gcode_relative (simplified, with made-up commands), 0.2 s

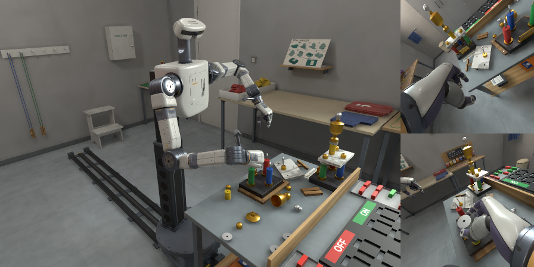R 488 -103 190, -42 70 -58, 86 52 1, 20, tips 16 22 124, 15 69 126, 6 45 63, -10 42 56, -22 42 51. L 400 301 202, 0 0 -100, -97 26 0, 25, tips 15 -19 124, 15 -75 125, 6 -43 74, -10 -40 66, -22 -40 59. Base. Camera 870 -1145 775, -50 78 -38, 85 53 -3

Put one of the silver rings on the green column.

T1 G91 G1 X0.2 Y0.9 Z-0.2 A0.3 B0.3 C-0.1 S4.3
T2 G91 G1 X0.0 Y0.0 Z0.0 A0.0 B0.0 C0.0 S24.9
